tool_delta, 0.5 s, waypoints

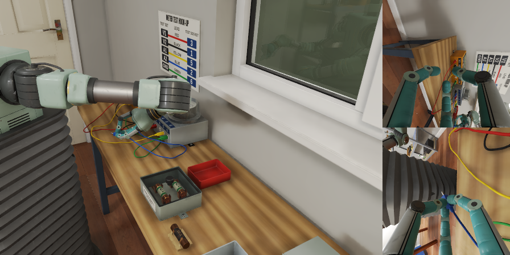R -271 543 1033, -84 54 2, 53 82 -21, 4, tips 0 -6 143, 12 3 145, -11 3 145. L -653 516 1485, 82 42 40, 15 -82 56, 28, tips 0 22 146, 19 -11 146, -19 -11 147. Base. Camera 1397, 0 45 89, 100 0 0

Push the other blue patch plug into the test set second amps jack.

R594434536524533534498t500507497i475493484m523492486 L500500500500500500499t500499500i500500500m500500500 B500500500
